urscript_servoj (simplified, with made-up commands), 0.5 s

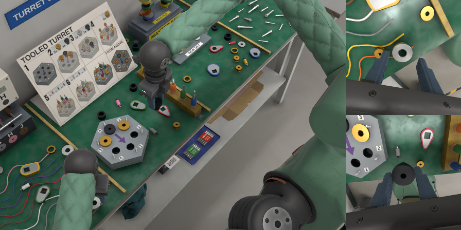R joints 107 16 -96 112 -76 83 -100, 587 143 167, 0 -1 -100, 24 -97 1, 38. L joints 118 92 -117 134 89 -91 -1, 491 477 65, 0 0 -100, -69 -73 0, 49. Torso joints 451. Base. Camera -22 643 1198, 42 -40 -82, -67 -74 2
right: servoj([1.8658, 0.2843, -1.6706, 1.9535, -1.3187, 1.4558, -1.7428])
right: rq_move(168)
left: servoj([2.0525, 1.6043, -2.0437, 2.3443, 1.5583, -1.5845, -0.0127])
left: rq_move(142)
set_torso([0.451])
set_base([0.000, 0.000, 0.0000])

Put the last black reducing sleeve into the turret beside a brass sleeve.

right: servoj([1.8181, 0.1126, -1.6904, 1.8034, -1.3558, 1.4254, -1.7616])
right: rq_move(191)
left: servoj([2.0532, 1.6022, -2.0429, 2.3450, 1.5592, -1.5856, -0.0104])
set_base([0.000, 0.000, -0.0002])
